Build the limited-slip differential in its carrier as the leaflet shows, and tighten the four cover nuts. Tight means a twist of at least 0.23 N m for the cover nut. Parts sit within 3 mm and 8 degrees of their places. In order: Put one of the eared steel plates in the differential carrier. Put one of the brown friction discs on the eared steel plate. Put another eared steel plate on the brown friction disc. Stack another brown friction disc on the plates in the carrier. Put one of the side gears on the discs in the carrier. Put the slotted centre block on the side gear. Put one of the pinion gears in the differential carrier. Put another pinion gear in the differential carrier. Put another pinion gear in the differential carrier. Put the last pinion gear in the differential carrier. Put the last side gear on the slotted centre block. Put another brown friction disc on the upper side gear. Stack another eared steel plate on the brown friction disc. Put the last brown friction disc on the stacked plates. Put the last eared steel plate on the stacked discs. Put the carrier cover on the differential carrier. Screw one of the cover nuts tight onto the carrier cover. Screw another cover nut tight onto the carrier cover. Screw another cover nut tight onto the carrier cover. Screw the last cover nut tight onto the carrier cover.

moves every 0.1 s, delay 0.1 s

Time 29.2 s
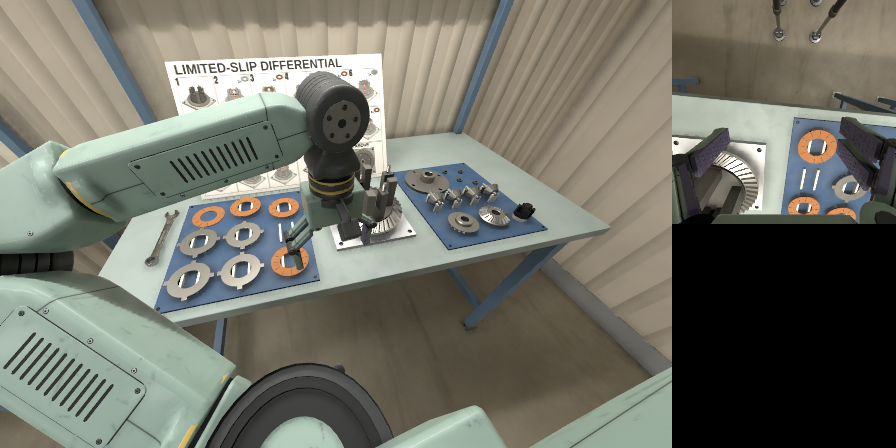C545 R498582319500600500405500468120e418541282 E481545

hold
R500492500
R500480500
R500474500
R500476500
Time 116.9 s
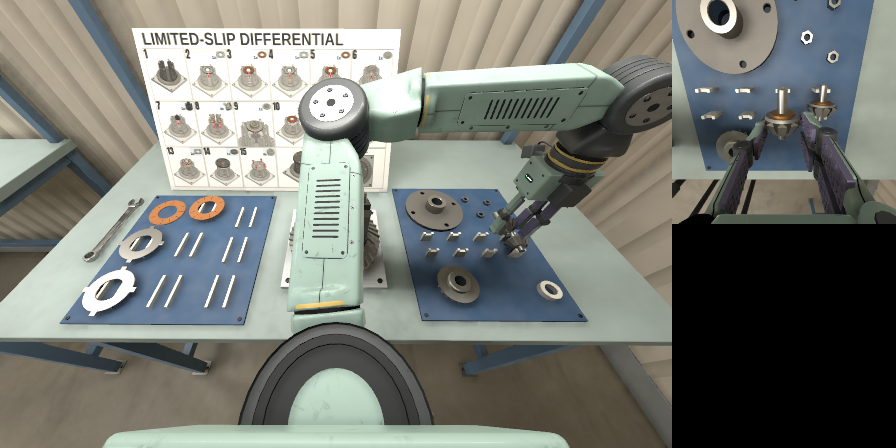C550 R589588326500600500600500499041e500540334 E500550

R476487503e477498498
R462479505e465497496
R455476506e460496494
R449473507
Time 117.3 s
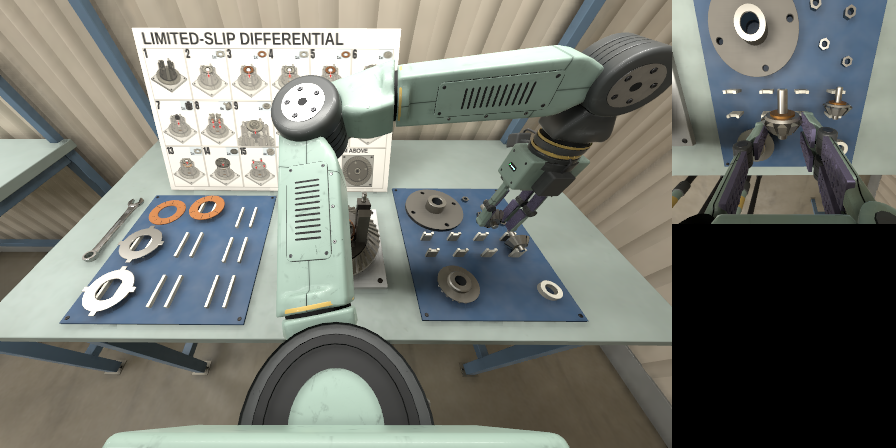C550 R578582327501600500600499499041e492539333 E500550

R447472508
R446472508
R446473507
R445474507e459504483
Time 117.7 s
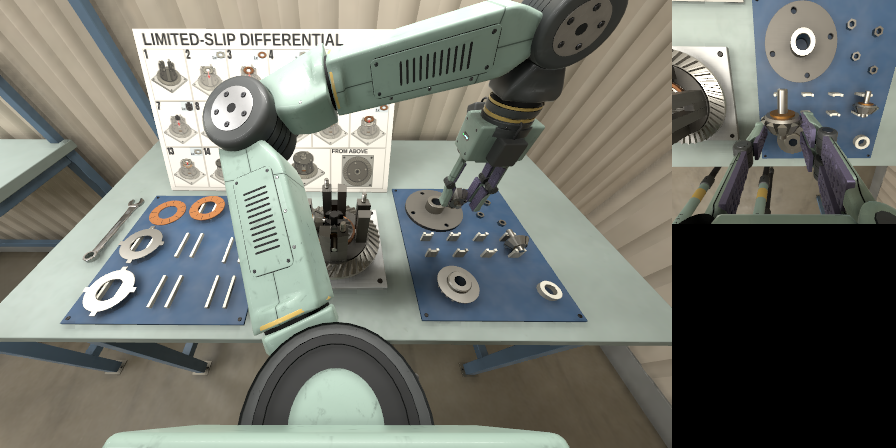C550 R555570330501600500600499499041e472538328 E500550

R444477508e461504481
R442483509e456497471
R440489509e455497466
R440495508e456498461
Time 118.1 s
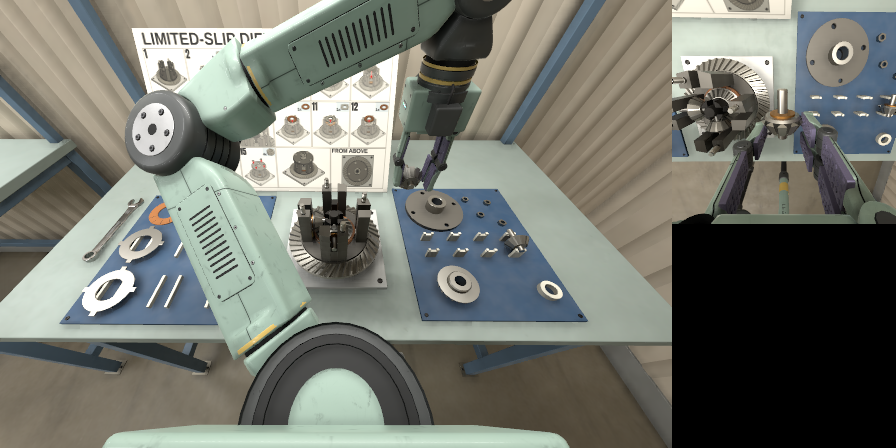C550 R532562334501600500600499499041e453538318 E500550

R439498509e457498457
R440501508e462498456
R446505507e468497456
R465517505e478503470
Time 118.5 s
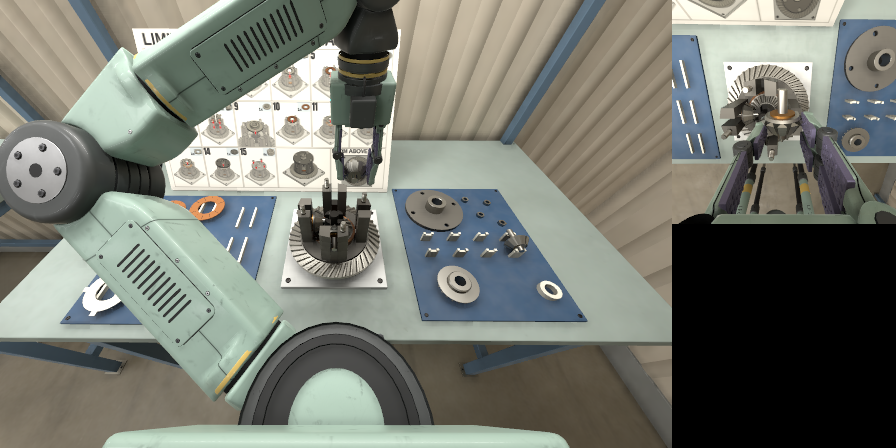C550 R506562337501600500600499499041e435538301 E500550

R484527503e487510487
R496524501
R499516500
R500506499
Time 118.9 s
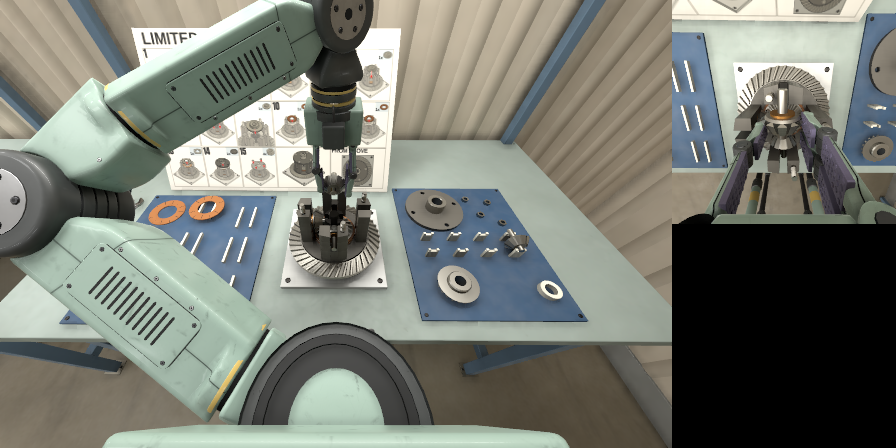C550 R499571338500600500600500499041e428541293 E500550

R500502500
hold
hold
R501505499
R502511499
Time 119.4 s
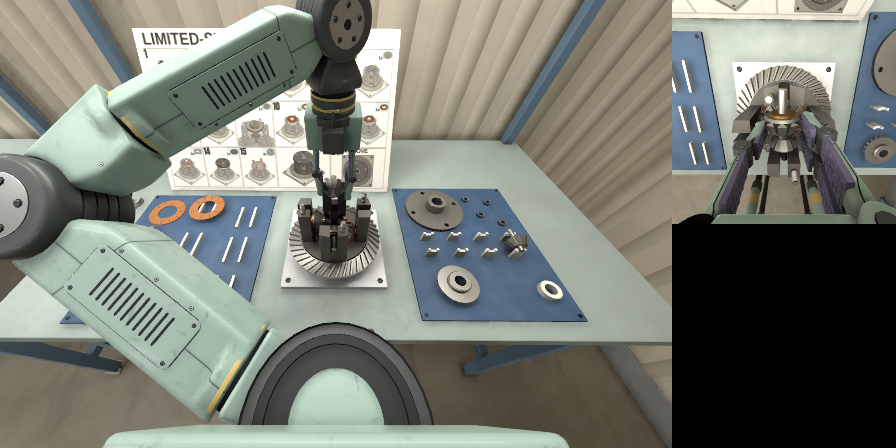C550 R499572338500600500600500499041e427542293 E500550

R501516500
R500518501
R500520501
R500520501
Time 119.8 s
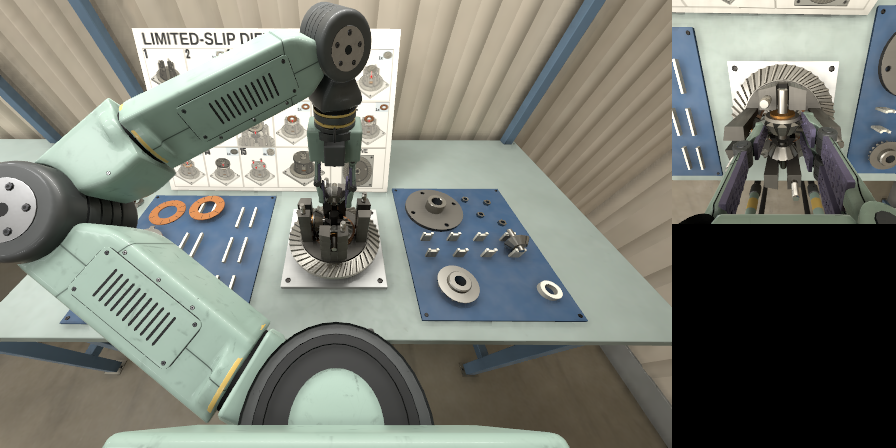C550 R500579338500600500600500499041e426545293 E500550

R500517501
R500513500
R500509500
R500505500
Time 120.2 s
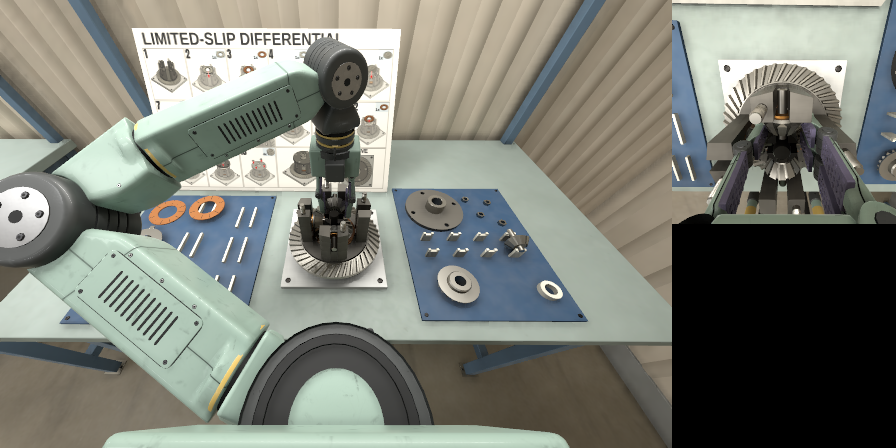C550 R500587339500600500600500499041e425548293 E500550

hold
hold
hold
R500500500500500500510
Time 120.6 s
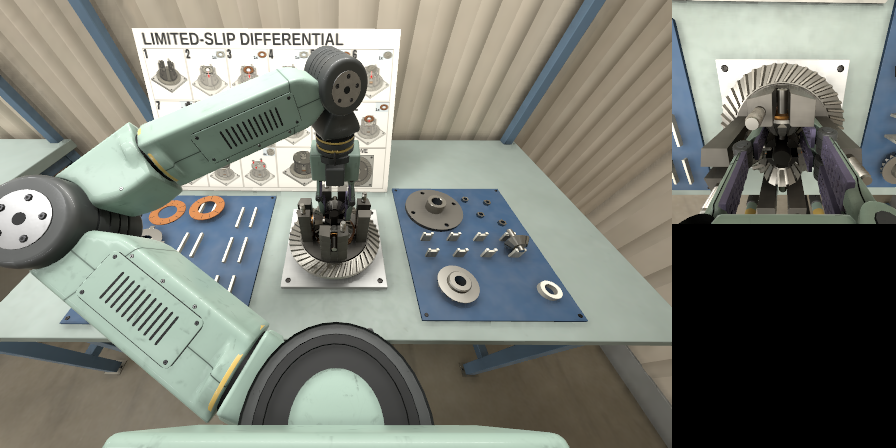C550 R500588339500600500600500499041e425549293 E500550

R500500500500500500505
hold
hold
hold
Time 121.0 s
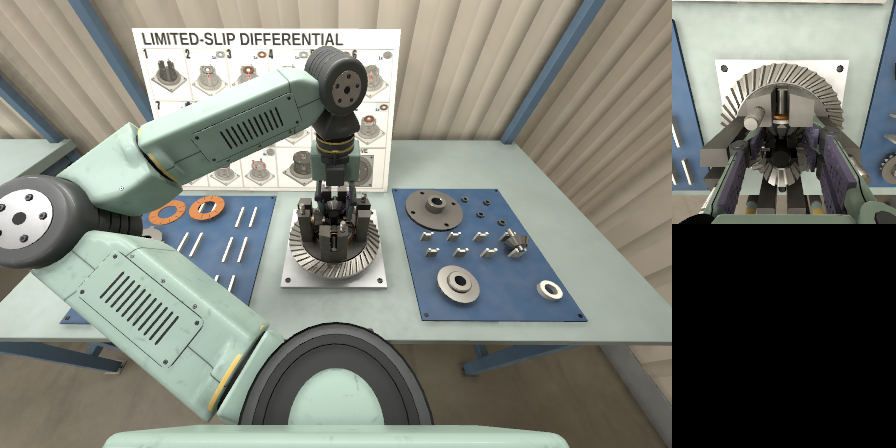C550 R500588339500600500600500499046e425549294 E500550

hold
R500486499
R500471499
R502456499
R508452500500500500503
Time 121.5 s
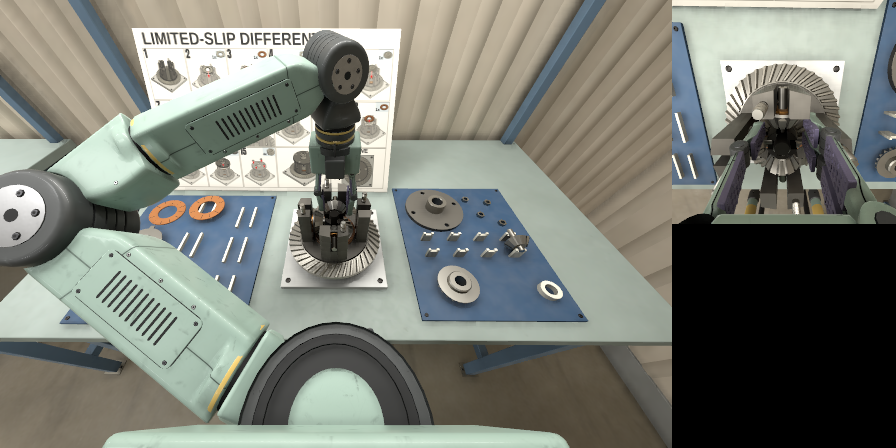C550 R500582339500600500600500499046e426546293 E500550

R527463497
R548479494
R560494492e536478529
R563501492e539490537
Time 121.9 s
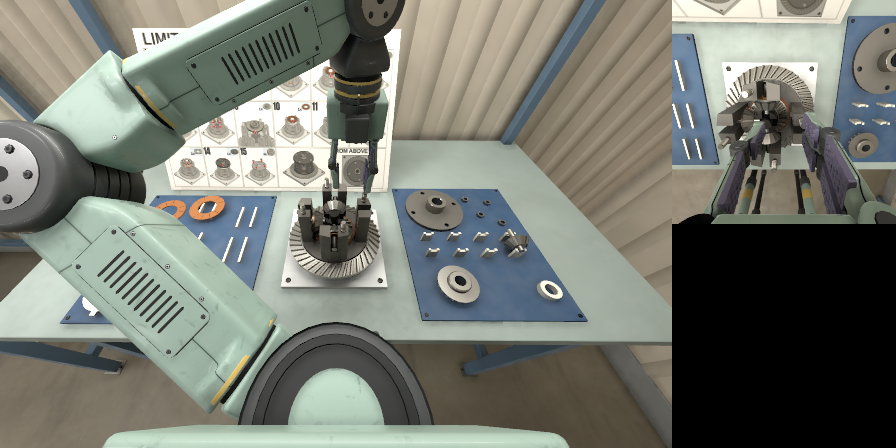C550 R511567338500600500600500499046e435535298 E500550

R562507492e541498540
R562511493500501499500e544504542
R563516492e547507540
R562520492e550507535
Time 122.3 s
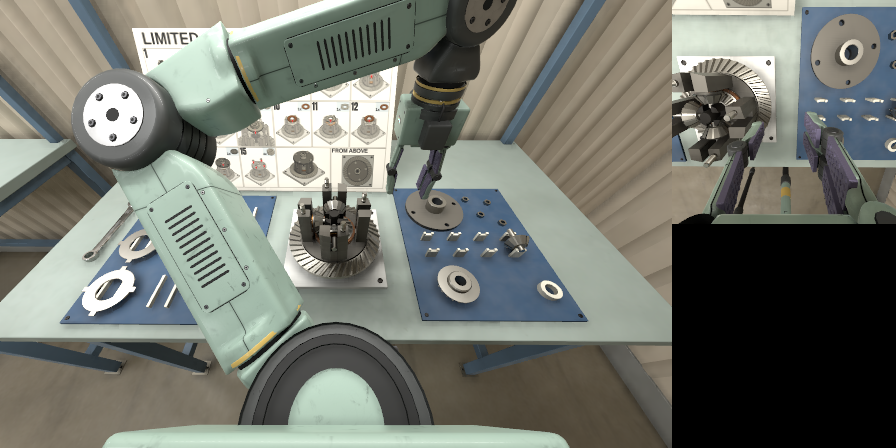C550 R534568334499600500600501499049e453532314 E500550

R559522493e551513533
R560522492e553512528
R561522492e555507521
R560522492e556506516
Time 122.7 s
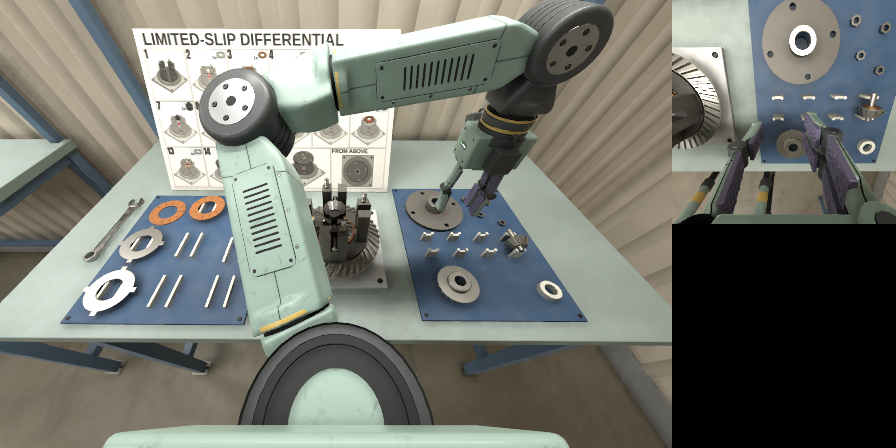C550 R560576331500600499600500498049e475536328 E500550

R560522493e558518517
R560522493e559520513
R555521493e553514506
R547517494e544509501
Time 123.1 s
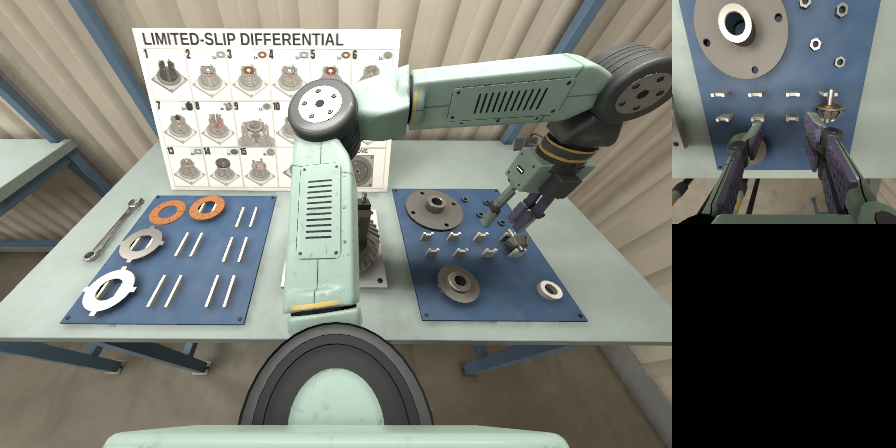C550 R588586327499600499600501498049e500541334 E500550

R536514496
R526511498
R514506499
hold
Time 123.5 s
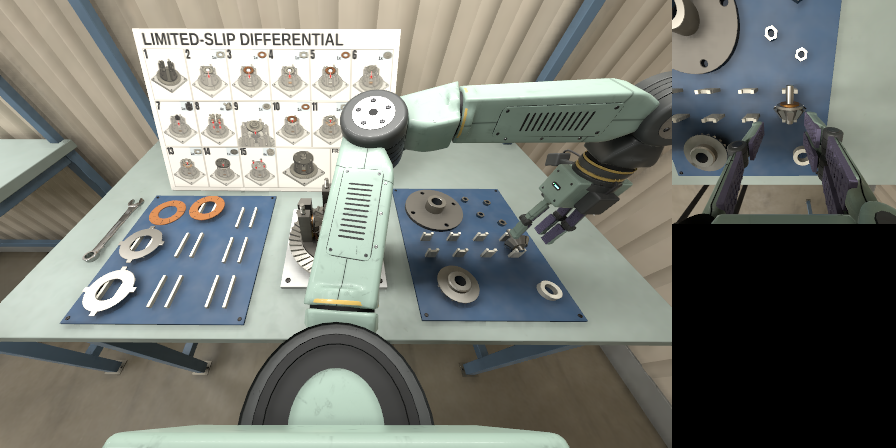C550 R604592325500600499600500498049e515544334 E500550

hold
hold
R501507501
R502514501500499500500
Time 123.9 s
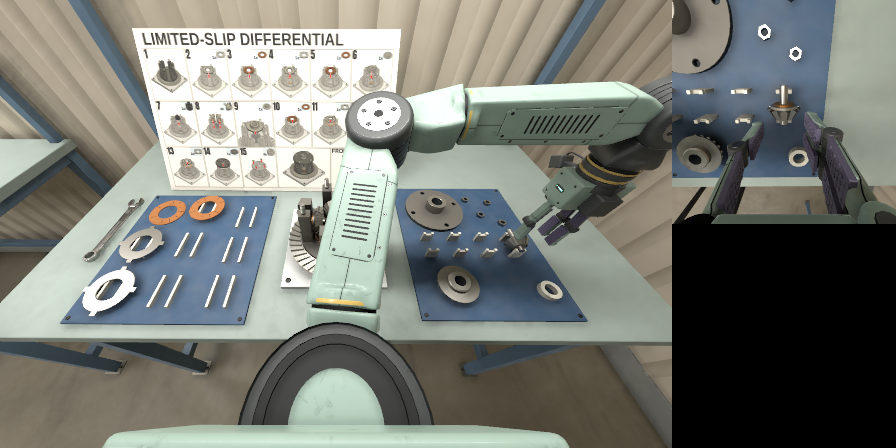C550 R606593325500600500600500498049e516544334 E500550

R501518501
R500518501
R500515500
R500511500
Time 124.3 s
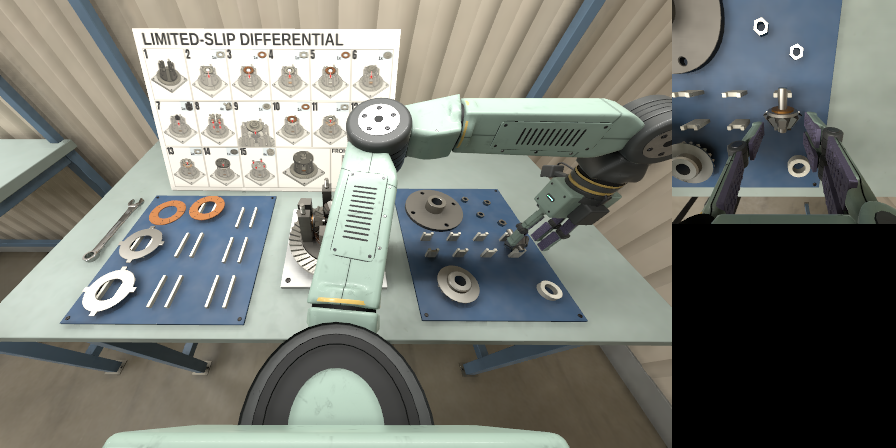C550 R606599325500600500600500499049e516547335 E500550

R500507500
hold
R500501500
R500500500500500500486
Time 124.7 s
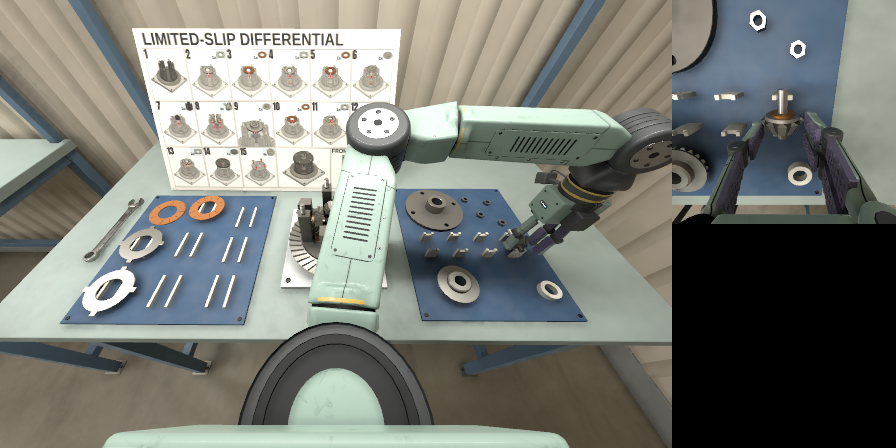C550 R606603325500600500600500499049e516548336 E500550

hold
hold
hold
hold
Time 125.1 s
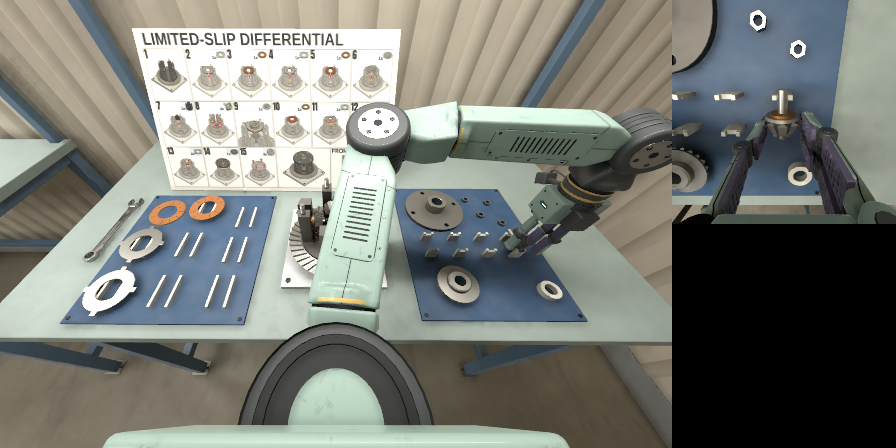C550 R606603325500600500600500499042e516548336 E500550

hold
hold
R500497500500500500490
R500493500
R500486500
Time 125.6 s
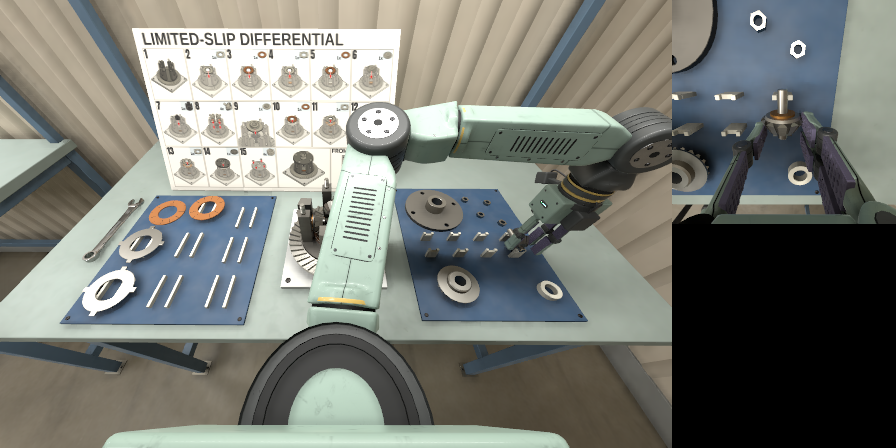C550 R606602325500600500600500499041e516548335 E500550

R500481500
R500479500
R500480500
R500488500
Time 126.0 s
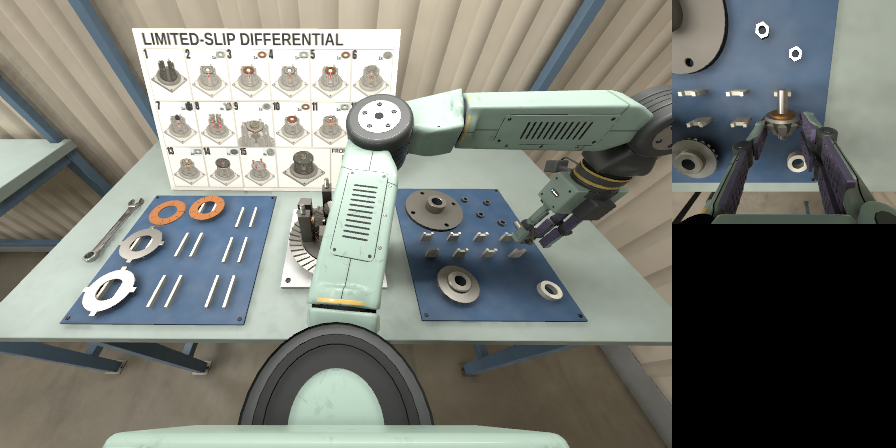C550 R606595326500600500600500499041e516545334 E500550

hold
R500499500
hold
R498498500
R487493500501503500500
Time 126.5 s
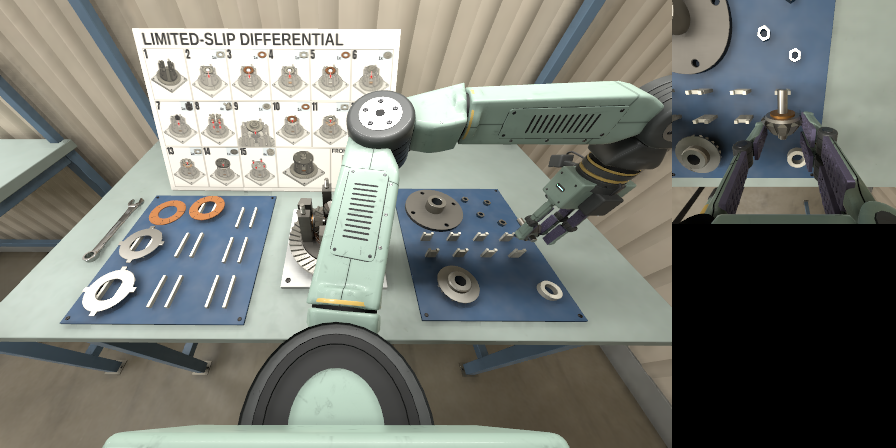C550 R606593326500600500600500499041e517544334 E500550

R473487501500507500500
R459480503500515500500
R449476504500522500500
R442473504500527501500e450502501
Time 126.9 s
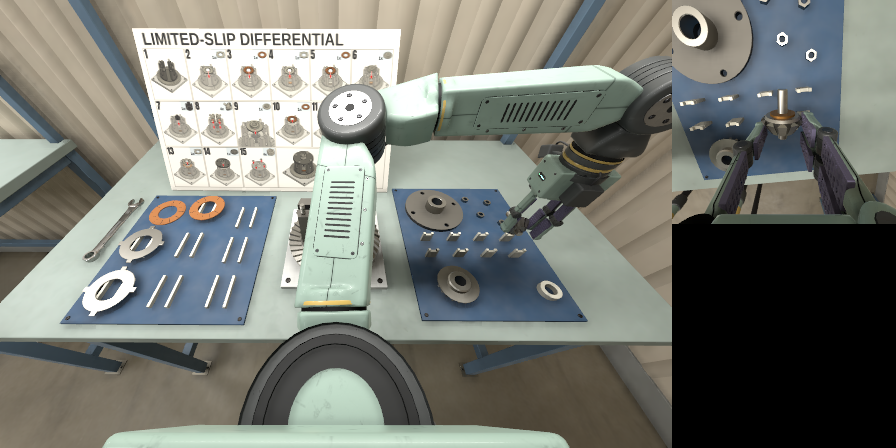C550 R593587326501600500599499484041e507542334 E500550

R439471504500529501500e450506499
R439471504499529501500
R438471504499529502500e447496488
R437471504500530502500e446489481
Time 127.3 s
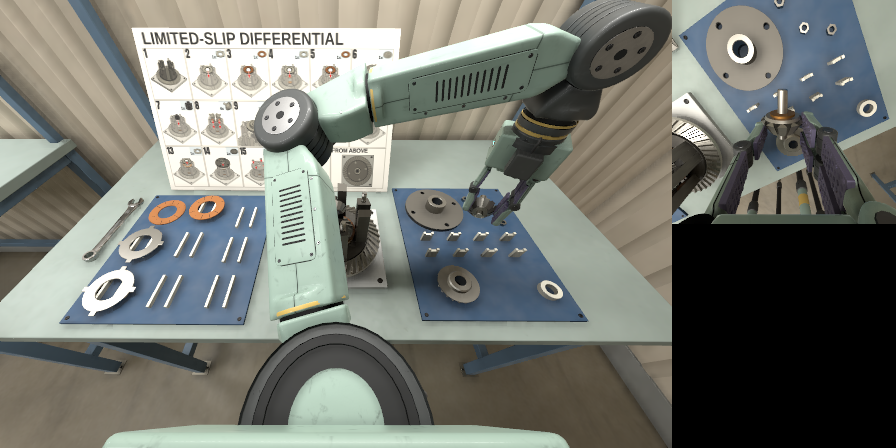C550 R568575328501600500583499445041e485543334 E500550

R438472504500530501500e446487475
R437475504500529501500e446490471
R435478505500529501500e445492466
R434486504500529501500e446496462
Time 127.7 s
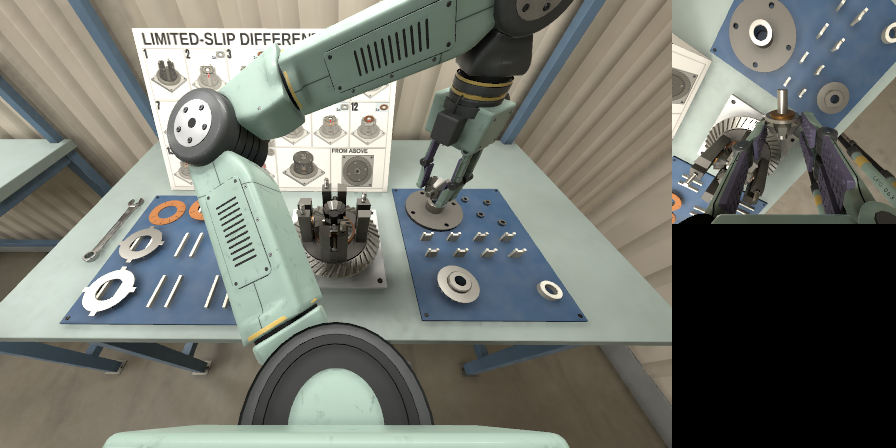C550 R541564330501600501553500415041e461540324 E500550

R432493504499530501500e446497454
R433498505499530501500e449496448
R437502504500528501500e456496446
R457515503500520501500e468501459
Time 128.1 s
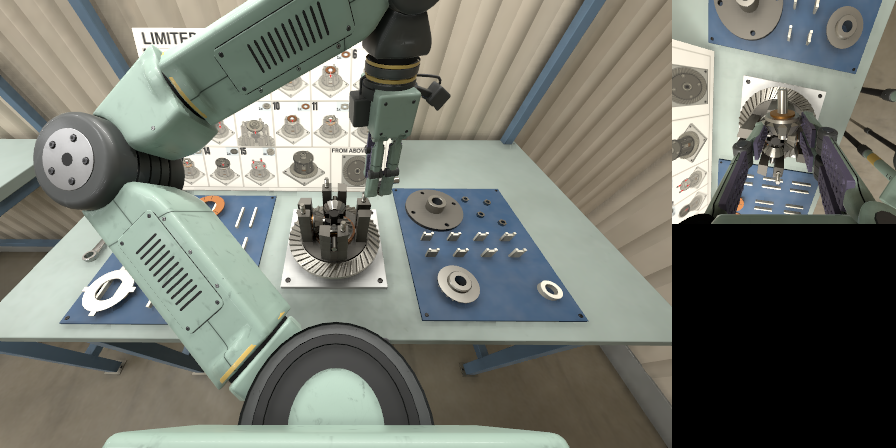C550 R513562332501600500513500401041e439538306 E500550

R478527501500512501500e481511481
R494526501e491513497
R499517500500502500500e495509500
R500507500e498504500
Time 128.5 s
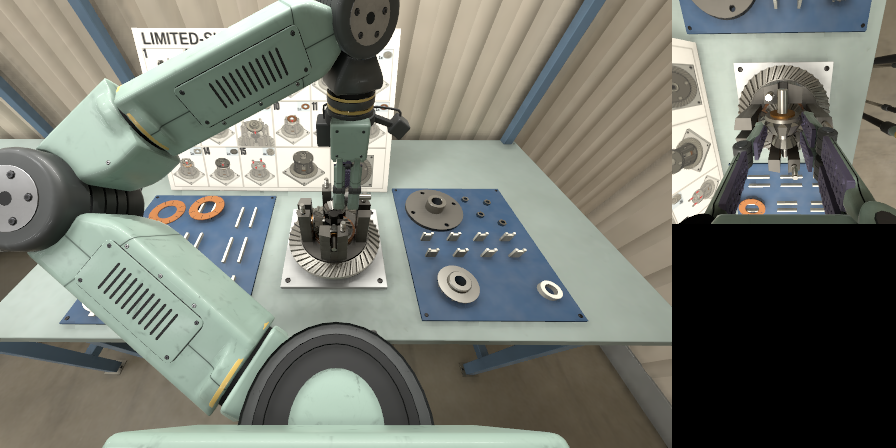C550 R505571332499600500497500400041e429542295 E500550

Re499501499
R500499500
hold
R500500500
R500505500
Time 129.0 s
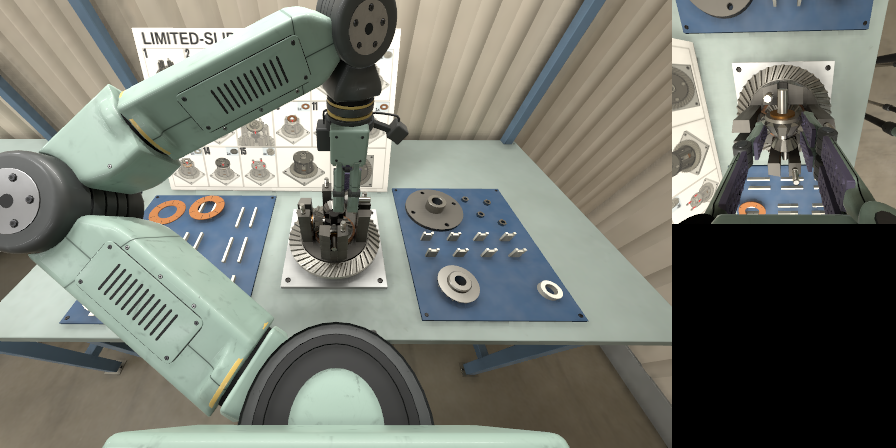C550 R505572332500600500497500400041e429542295 E500550

R500511500
R500516500
R501519500
R501517500
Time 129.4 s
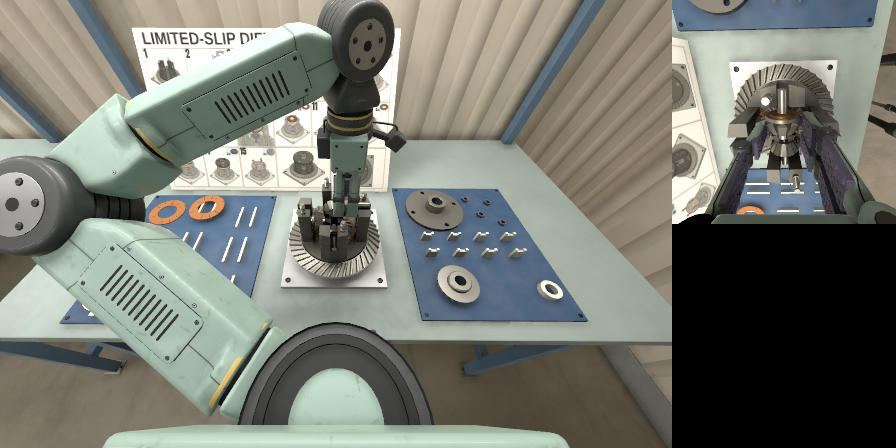C550 R505577332500600500497500400041e428545295 E500550

R502513500
R501508500
R500504500
hold
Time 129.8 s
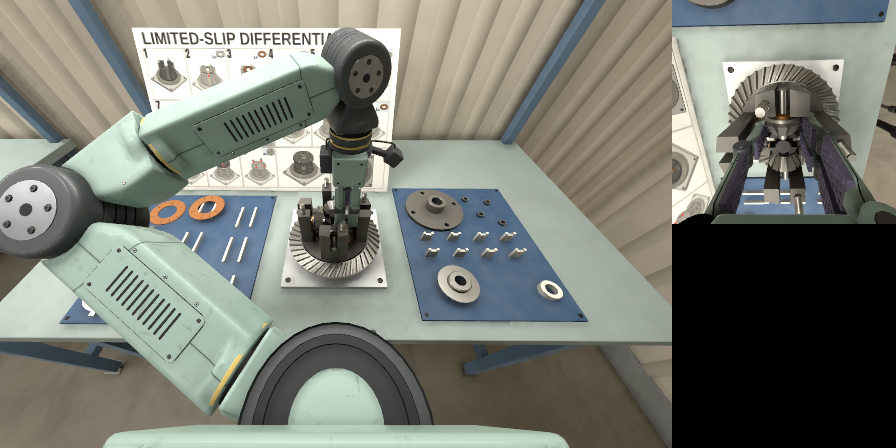C550 R505583332500600500497500400041e427547296 E500550

R500500499
hold
hold
R500500500500500500510
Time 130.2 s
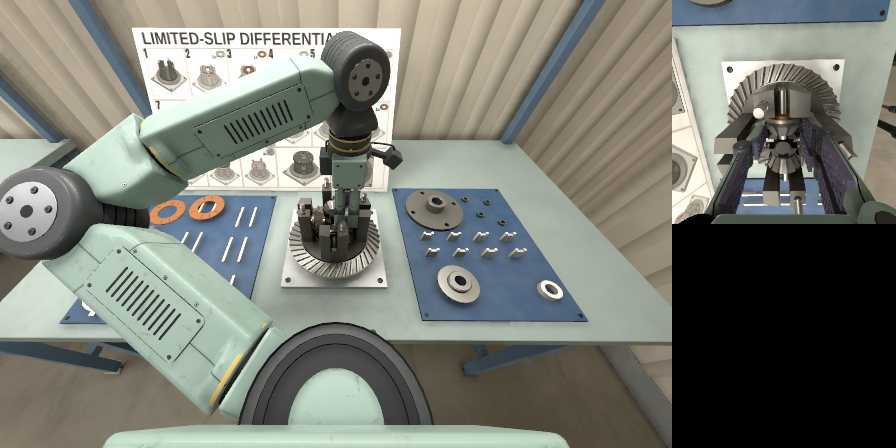C550 R505583332500600500497500400041e427548296 E500550

R500500499500500500505
hold
hold
hold
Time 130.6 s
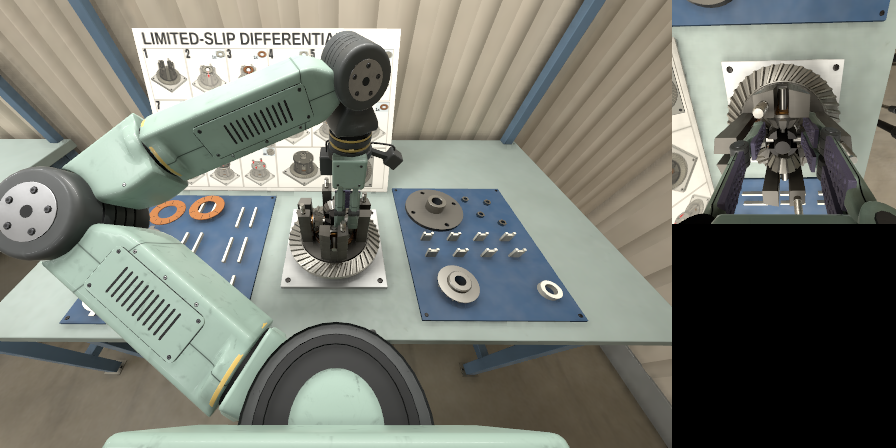C550 R505583332500600500497500400046e427548296 E500550

hold
hold
R500487500
R501472499
R508460496500496500500
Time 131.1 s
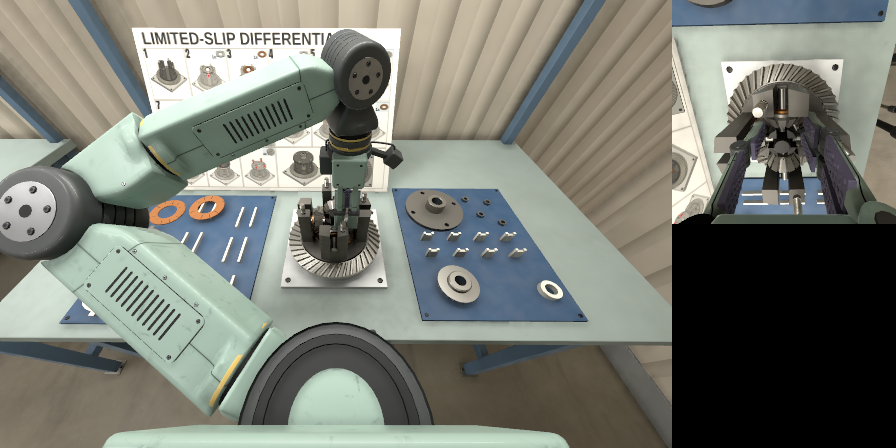C550 R505581332500600500497500400046e427547296 E500550

R518458492500492500516
R535472485500487500500
R550492478500482500500e528470514
R557507474499480500500e533487531
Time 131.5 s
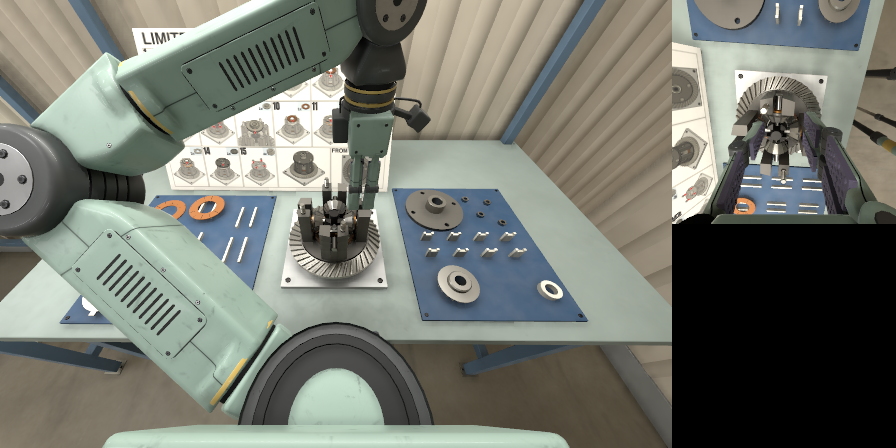C550 R510567330500600501505501400048e434534297 E500550

R557515474499480499500e536499540
R553525476500480499500e538511544
R550532478500479499500e540515543
R548537479500480499500e542515539
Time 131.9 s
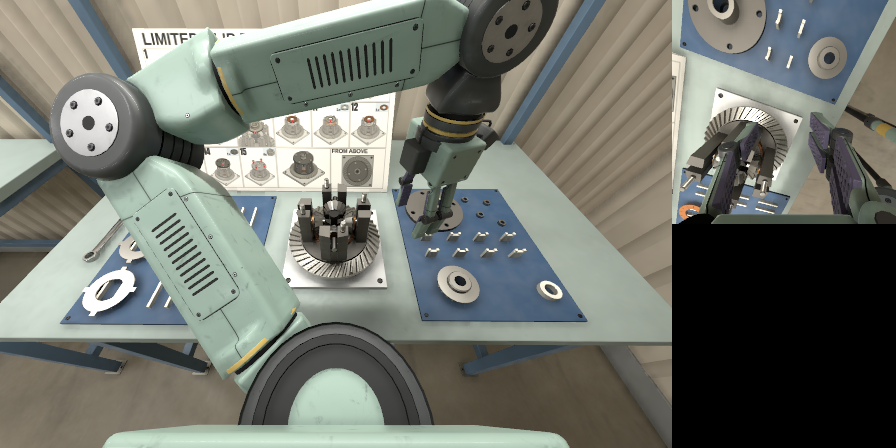C550 R536572318499600500537500407062e449532312 E500550

R546539479500480499500e544515535
R542537480500481499500e545519533
R537533483500484499500e542521528
R529525487500489499500e535521522
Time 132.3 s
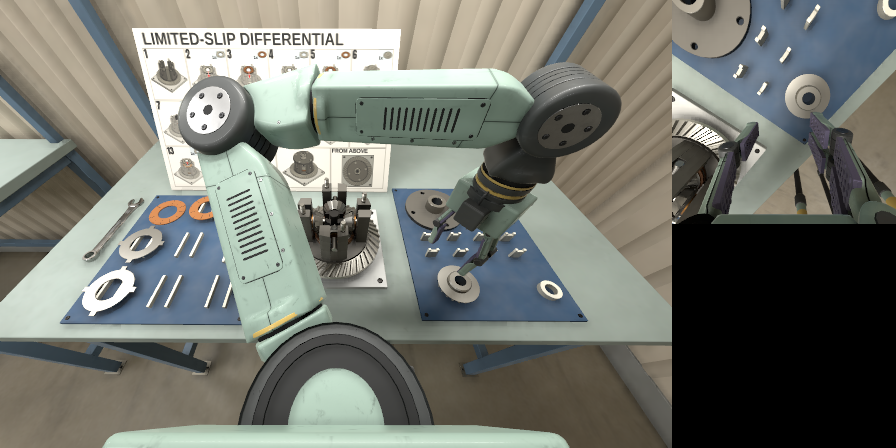C550 R555587309499600500562501421062e468538327 E500550

R520518490500494499500e523515514
R510510495
R504504498
hold
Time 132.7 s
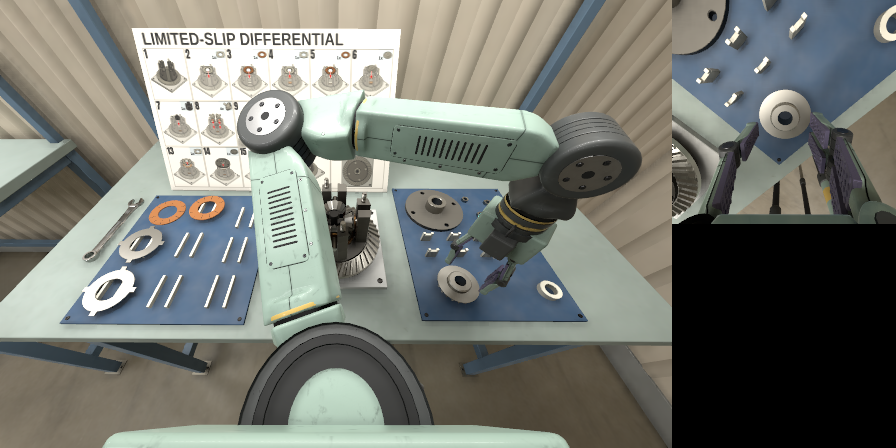C550 R564595305499600500570501428062e479543333 E500550

hold
R500507500
R500514500
R500517500
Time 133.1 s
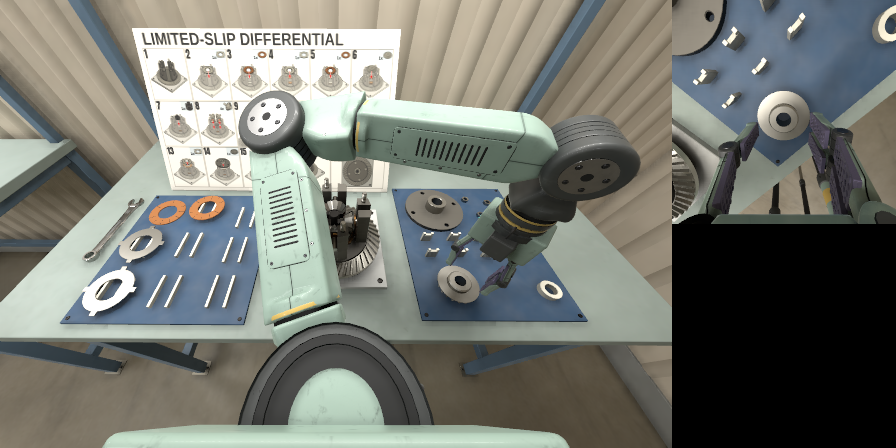C550 R565597305500600500570500428062e479544333 E500550

R500517500
R499515500
R500511500
R500506500
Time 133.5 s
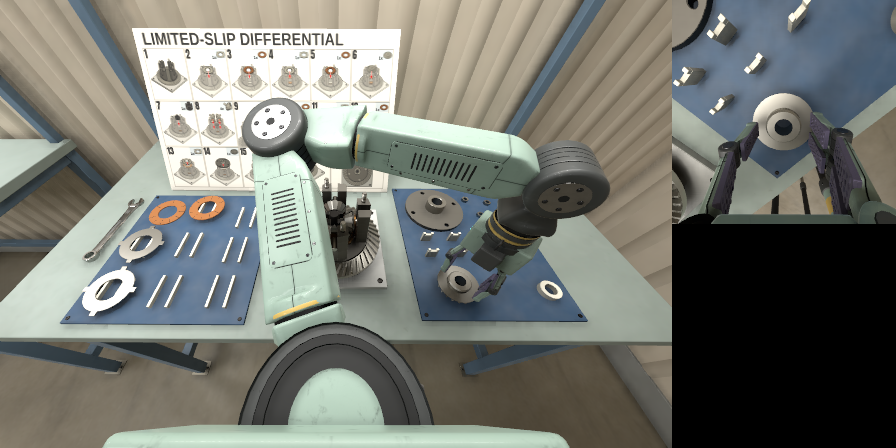C550 R565604305500600500570500428063e479547334 E500550

R500503500
hold
hold
R500500500500500500477
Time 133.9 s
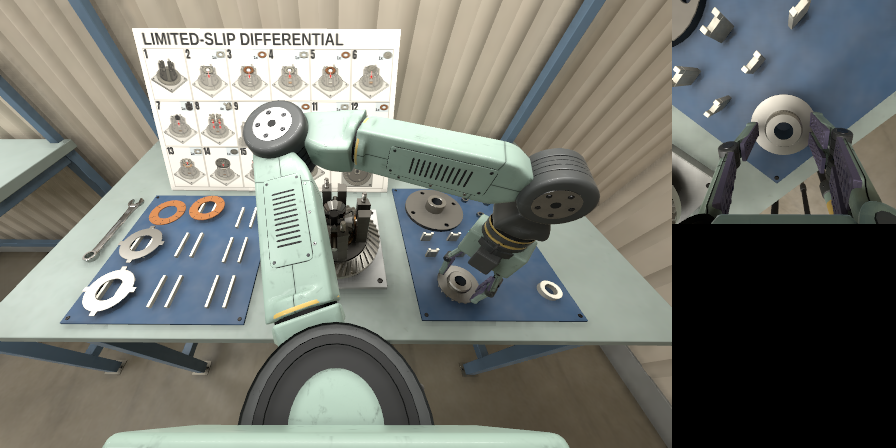C550 R565605305500600500570500428063e479547334 E500550

hold
hold
hold
hold
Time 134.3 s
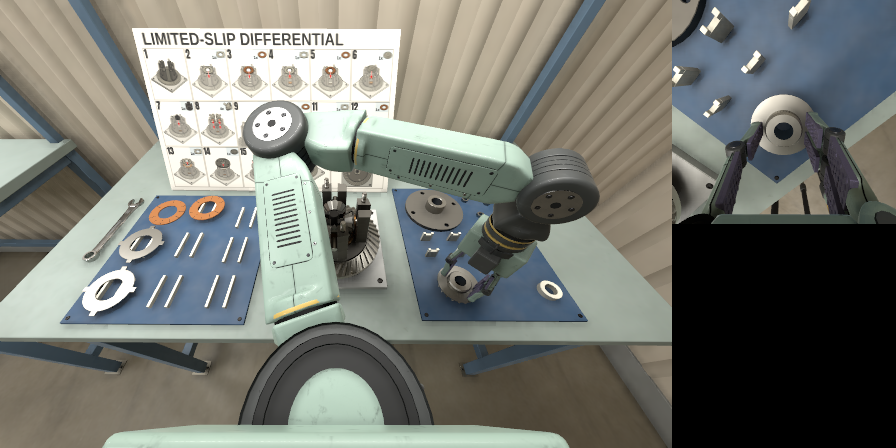C550 R565605305500600500570500428048e479547334 E500550

hold
hold
hold
R500500500500500500490
R500497500
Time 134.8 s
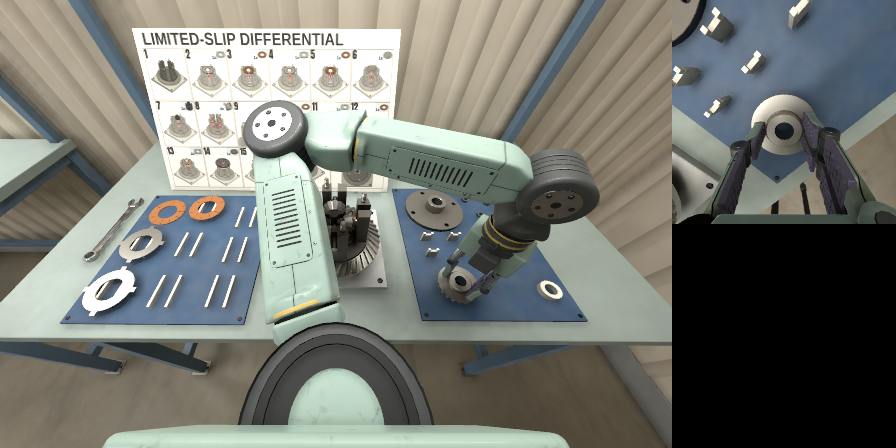C550 R565605305500600500570500428045e479547334 E500550

R500492500
R500484500
R500479500
R500476500
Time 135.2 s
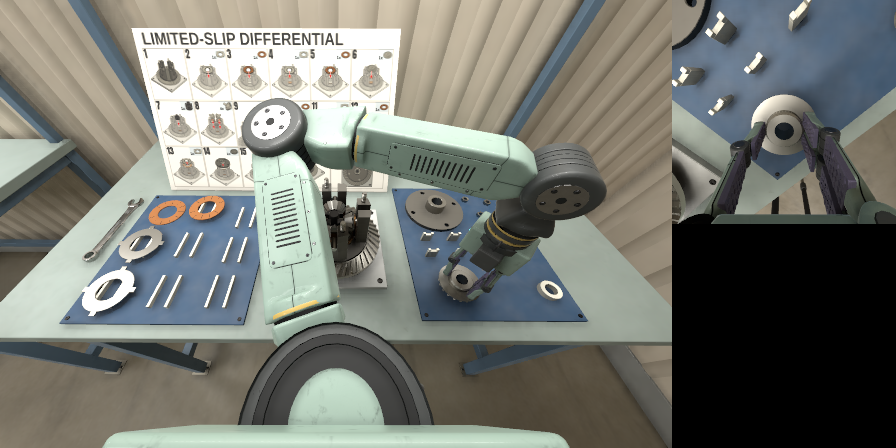C550 R564603305500600500570500428045e479546334 E500550

R500478500
R501486500
R500494500
R500498500
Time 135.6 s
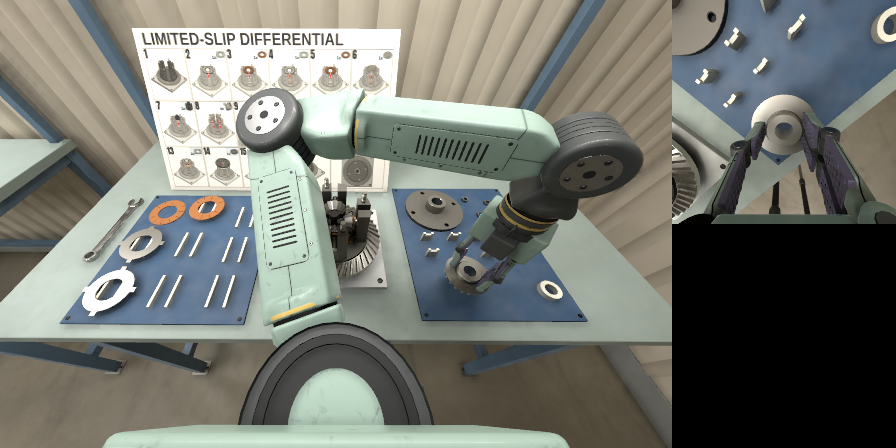C550 R565595305500600500570500428045e479543332 E500550

hold
R498497500
R490490504
R479480509
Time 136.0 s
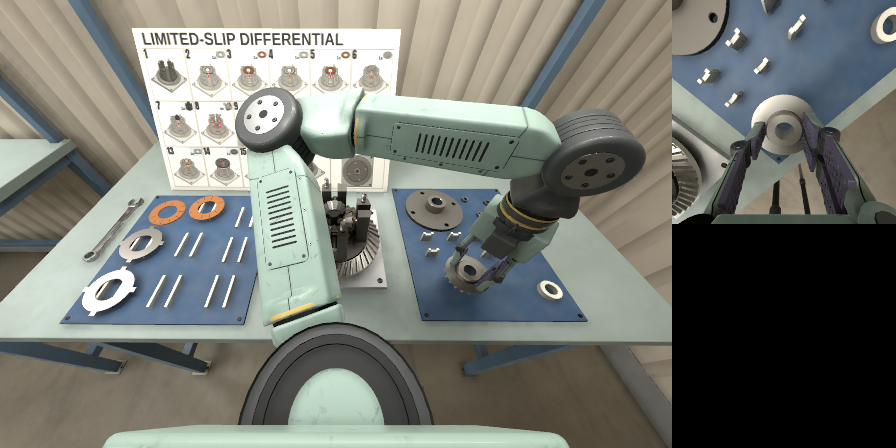C550 R564594305500600500570500428045e479542332 E500550

R468471513e467503490
R461464516
R455460519
R452458520e457494475
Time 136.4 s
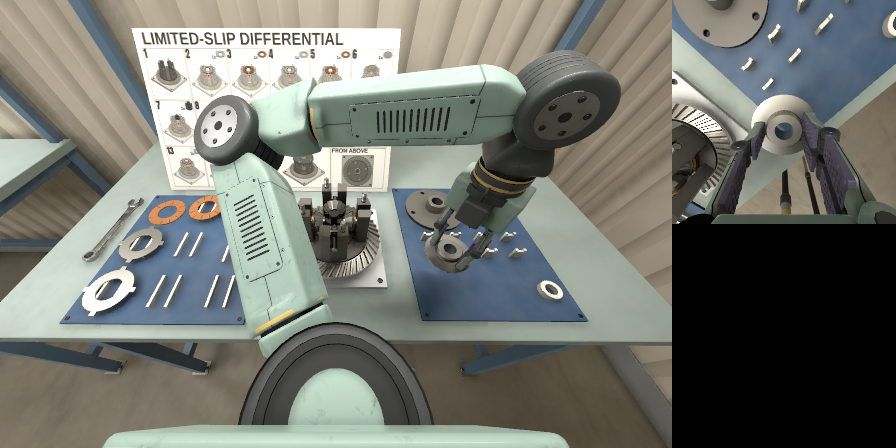C550 R550581311500600500570500428045e466543328 E500550

R450459521e457490469
R448462522e458487463
R444472524e456489457
R442483525e457492453
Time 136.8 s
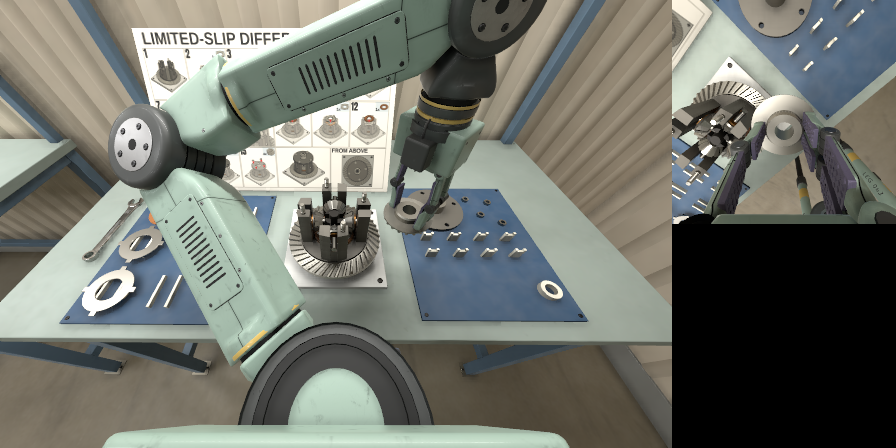C550 R531567319500600500570500428045e448541316 E500550

R441492525e461495452
R442498524e467494451
R456508518e476502466
R471516512e484510482
